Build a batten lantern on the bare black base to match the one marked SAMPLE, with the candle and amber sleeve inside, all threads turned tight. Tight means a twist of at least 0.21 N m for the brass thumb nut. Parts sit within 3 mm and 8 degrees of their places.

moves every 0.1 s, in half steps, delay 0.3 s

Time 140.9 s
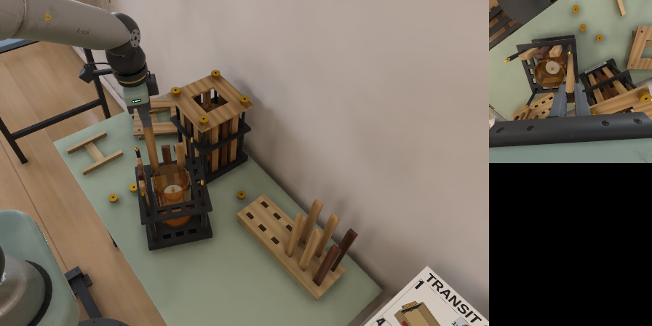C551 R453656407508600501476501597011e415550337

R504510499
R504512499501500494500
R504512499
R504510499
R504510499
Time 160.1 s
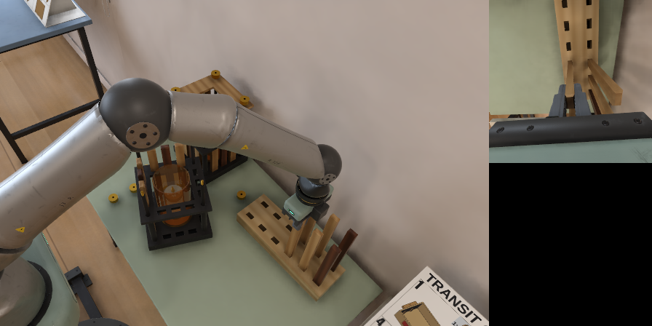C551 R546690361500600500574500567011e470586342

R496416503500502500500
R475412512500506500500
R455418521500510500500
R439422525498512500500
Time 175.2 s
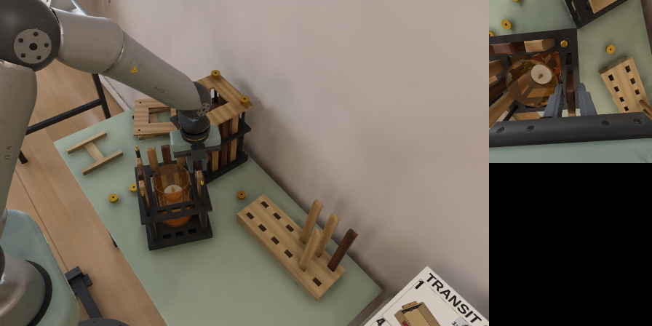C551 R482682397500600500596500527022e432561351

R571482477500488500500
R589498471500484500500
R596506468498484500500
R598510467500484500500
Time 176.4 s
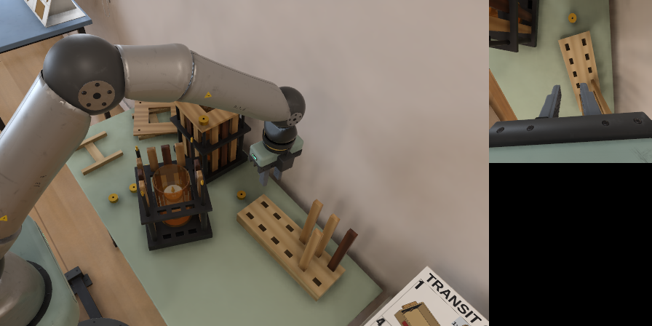C551 R532674380499600500584501555030e461577345

R569508476502488500500
R546504485502492498500
R523502493
R508502499500498500500
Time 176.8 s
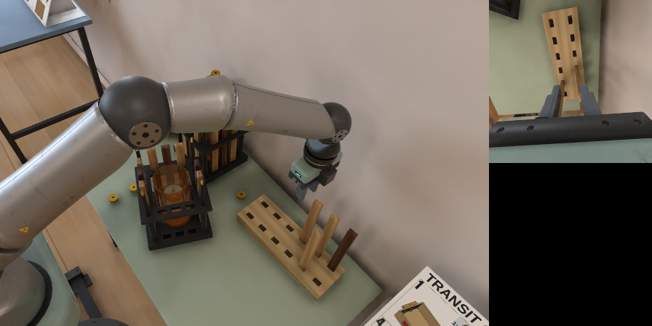C551 R553676373499600500576501564030e473591342

hold
hold
R498514500
R498532500500502500500
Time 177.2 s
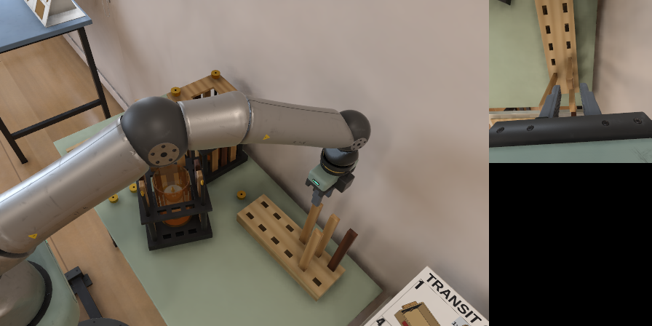C551 R557677371500600500574500567030e475593342

R500548500
R500552500
R500544500
R500530500
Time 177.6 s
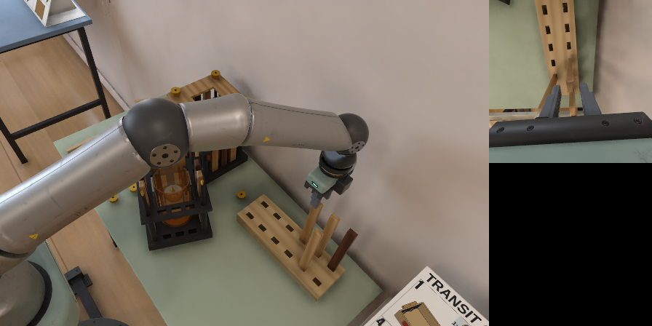C551 R557682371500600500575500566030e476596342

R500514500
hold
hold
R500500500500500500470
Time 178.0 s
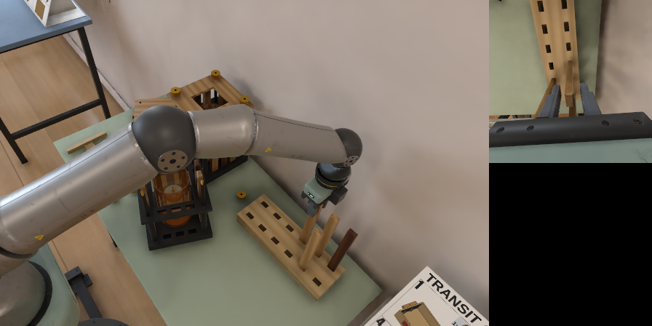C551 R557690371500600500575500566030e478598343

hold
hold
hold
hold
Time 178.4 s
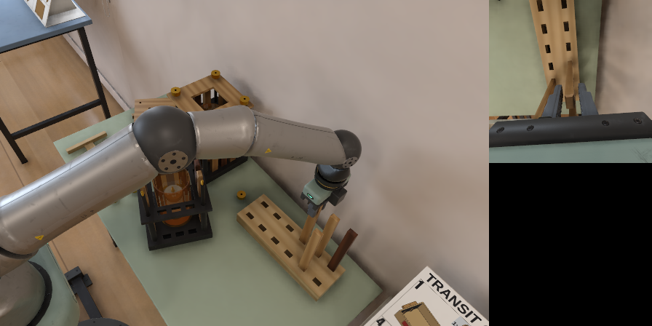C551 R557690371500600500575500566011e478598343

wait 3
R500496500
R500478500
R500454500
R500432500
R494418503e484466488
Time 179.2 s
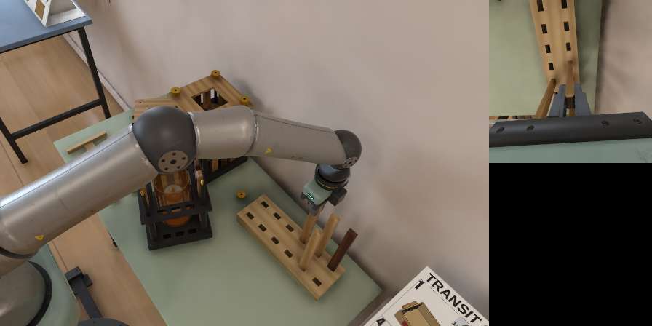C551 R557689371500600500575500566011e477598343

R475418512500504500500
R454424519500508500500
R435432528498512500500
R424440533498514500500
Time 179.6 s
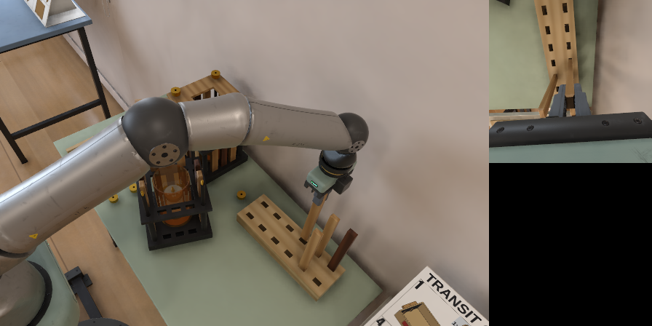C551 R556674372500600501575500566011e473589341

R420444536500514500500
R418444534500514502500
R418444534500514502500
R420444536500512500500
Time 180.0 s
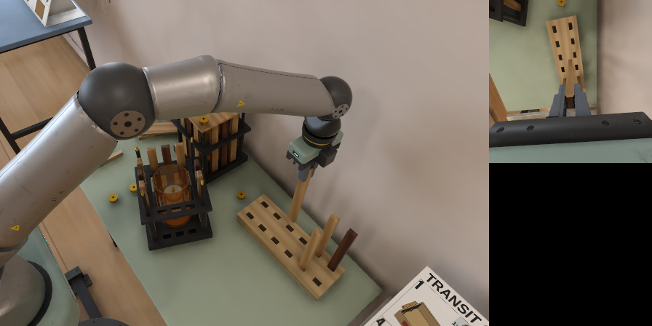C551 R541659379501600500581500559011e459575343

R420444536500512500500
R420446536500514502500
R418446536500514502500
R418444536500514500500
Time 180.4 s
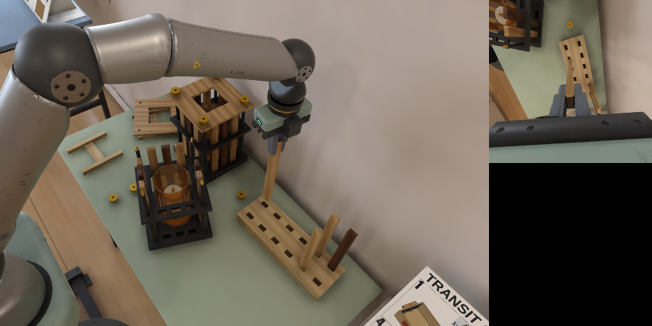C551 R523647386501600500587499550011e445564343

R420444534500514500500
R420446534500514502500
R420446536500514502500
R420448536498514500500
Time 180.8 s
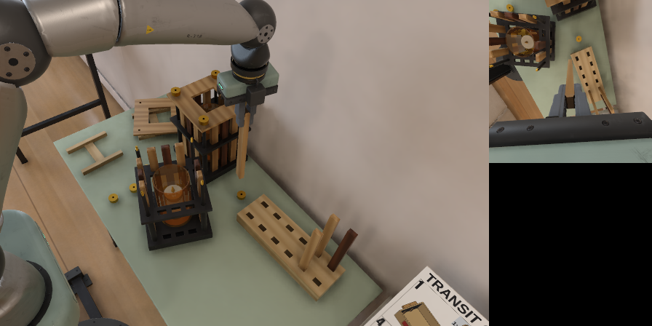C551 R505634395501600500592499540011e432557341

R426462531498512500500
R437482527500510500500
R462516518
R483548509500502502500
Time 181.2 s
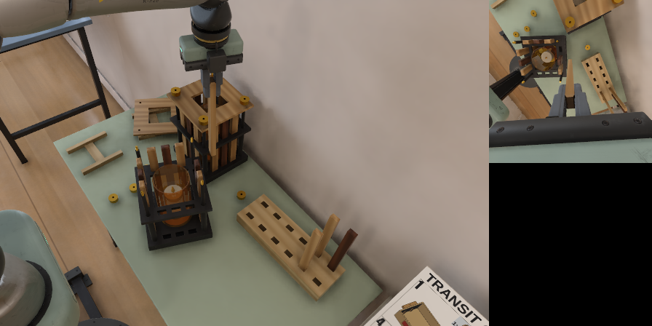C551 R487623402500600500595500530011e423553339

R496576503
R498588500
R500574500
R500550500
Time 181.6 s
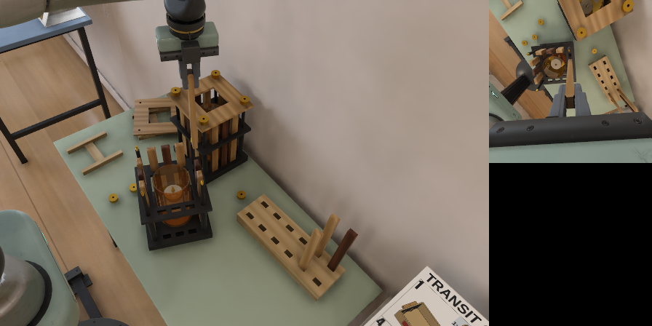C551 R480629406500600500597500526011e421553340

R500524500
R500506500
hold
hold
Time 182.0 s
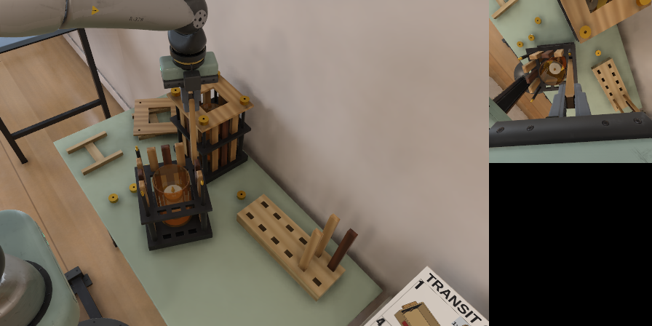C551 R480644406499600500596501526011e423554342

R500518498498500498500
R500534498
R500536500498500498500
R500532500
R500528500
